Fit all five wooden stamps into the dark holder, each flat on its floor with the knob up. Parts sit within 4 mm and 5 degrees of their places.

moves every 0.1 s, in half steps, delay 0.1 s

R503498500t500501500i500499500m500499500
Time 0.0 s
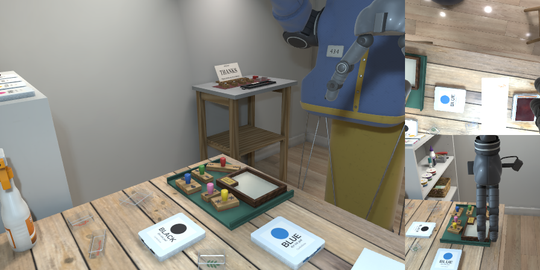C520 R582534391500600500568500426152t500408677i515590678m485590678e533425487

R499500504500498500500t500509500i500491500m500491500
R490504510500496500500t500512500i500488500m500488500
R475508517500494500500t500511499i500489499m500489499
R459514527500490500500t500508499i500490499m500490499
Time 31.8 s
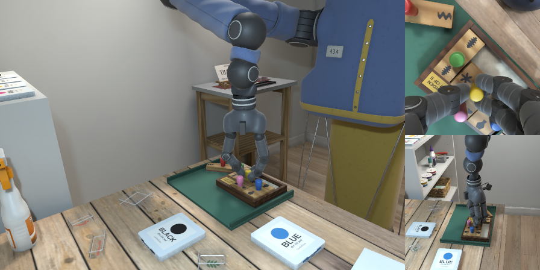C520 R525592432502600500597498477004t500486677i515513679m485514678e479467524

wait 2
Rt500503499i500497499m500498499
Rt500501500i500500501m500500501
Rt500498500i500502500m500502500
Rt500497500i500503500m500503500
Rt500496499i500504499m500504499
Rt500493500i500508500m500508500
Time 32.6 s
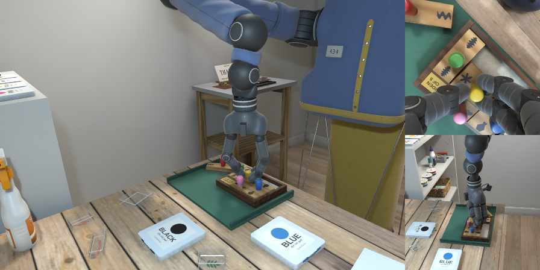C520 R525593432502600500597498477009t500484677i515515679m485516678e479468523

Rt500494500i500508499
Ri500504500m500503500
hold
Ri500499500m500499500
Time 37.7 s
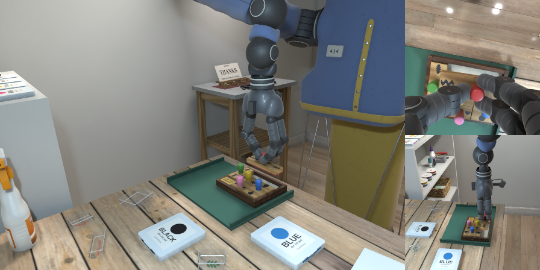C520 R536583434502600499569498428005t500487676i515515678m485514678e483459522

R503524500
R503510500
hold
hold
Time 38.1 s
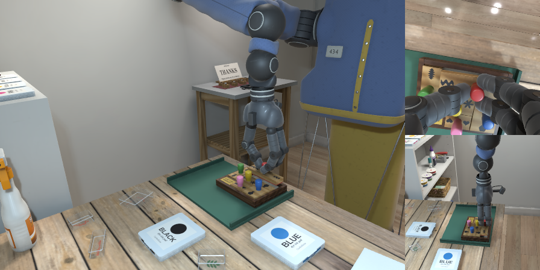C520 R536587434502600499569497428005t500487676i515515678m485514678e482462522

hold
R501500501
R500504503499502499500
R500504503
R501504501
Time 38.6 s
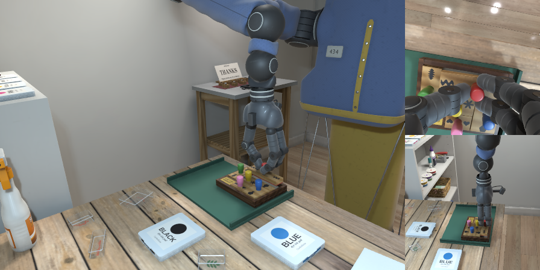C520 R536588434503600498568497427005t500487676i515515678m485514678e481463523

R503504500
R501502499
R500504500
R501508501
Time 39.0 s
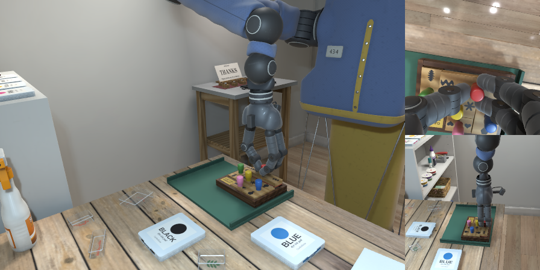C520 R536589434503600498569496427005t500487676i515515678m485514678e481463523

R503510500
R504508499
R503506500i500495498
R503506500
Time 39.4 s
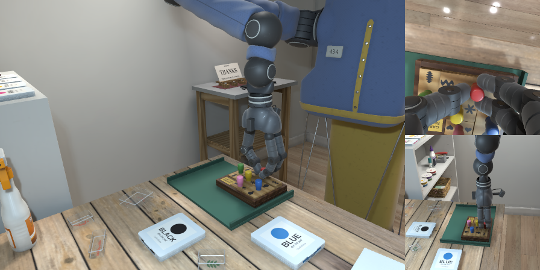C520 R536592434503600498568496427005t500487676i515515678m485514678e481465522

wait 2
Rt500503499i500497499m500498499
Rt500501500i500499500m500499500
Rt500499500i500501500m500501500
Rt500498500i500502500m500502500
Rt500497500i500504500m500504500
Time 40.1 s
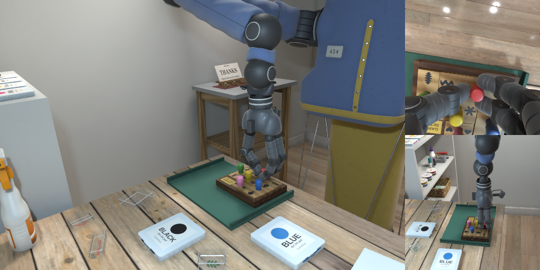C520 R536593434503600498568496427007t500486677i515515678m485514678e481466522

Rt500496500i500505500m500505500
Rt500493500i500507500m500507500
Rt500493500i500503500m500504500
Rt500494500
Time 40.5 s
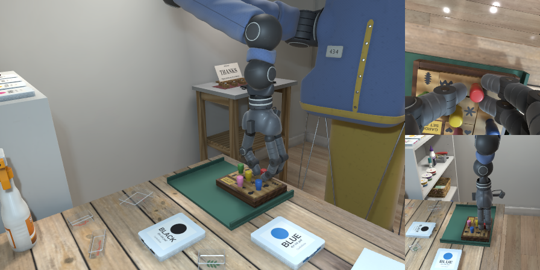C520 R536593434503600498569496427020t500479677i515522678m485521678e481466522

Rt500498500
R503496500
R503484500t500501500
R503466500t500496500i500505500m500505500
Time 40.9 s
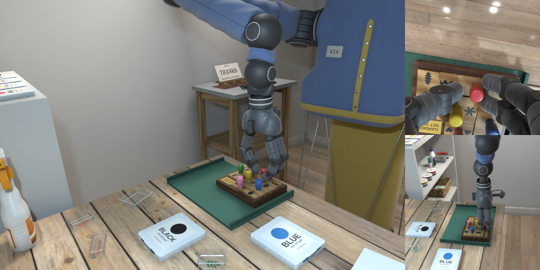C520 R536592434503600498569496427022t500477677i515521678m485521678e481465522

R503442500t500491500i500509500m500510500e506462514
R503424500m500509500
R503414500
R503416500
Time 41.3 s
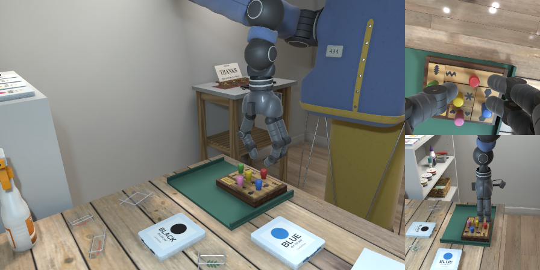C520 R536579434503600498568496427038t500469677i515529678m485530678e482458525

R501430499e510460515
R501450499
R503472500
R503490500
